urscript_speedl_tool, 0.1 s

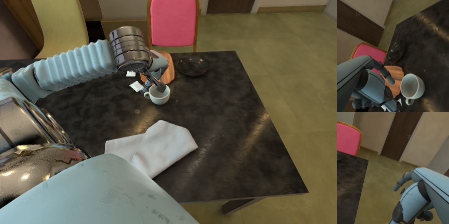R 500 334 203, -25 97 8, 28 0 96, 73, tips 16 23 126, 16 155 127, 7 69 82, -9 63 71, -21 61 63. L -55 407 436, -35 94 -1, -47 -18 -87, 44, tips 16 -40 129, 17 -133 127, 7 -69 81, -9 -63 72, -20 -61 63. Head 41 53. Camera 1369, 0 80 60, 100 0 0

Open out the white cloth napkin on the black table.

speedl(in_tool([0.000, 0.000, 0.000, 0.00, 0.00, 0.00]), a=5) # right
rq_move(83) # right
set_thumb([0.000, 0.000, 0.000]) # right
set_index([0.000, 0.000, 0.000]) # right
set_middle([0.000, 0.000, 0.000]) # right
set_ring([0.000, 0.000, 0.000]) # right
set_little([0.000, 0.000, 0.000]) # right
speedl(in_tool([0.166, 0.018, 0.115, -0.36, -0.33, -0.10]), a=5) # left
rq_move(172) # left
set_thumb([-0.002, -0.017, -0.002]) # left
set_index([0.000, 0.040, -0.001]) # left
set_middle([0.000, 0.000, 0.000]) # left
set_ring([0.000, 0.000, 0.000]) # left
set_little([0.000, 0.000, 0.000]) # left
set_head([0.00, 0.00])
